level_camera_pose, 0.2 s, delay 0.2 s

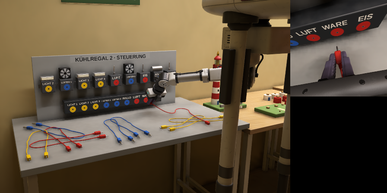R 31 443 1675, -33 73 61, 89 1 47, 14. Base. Camera 508, 0 24 97, 100 0 0
R508611669467573561589501547014 B500500500

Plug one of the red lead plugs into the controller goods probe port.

R507610672468573561589500546000
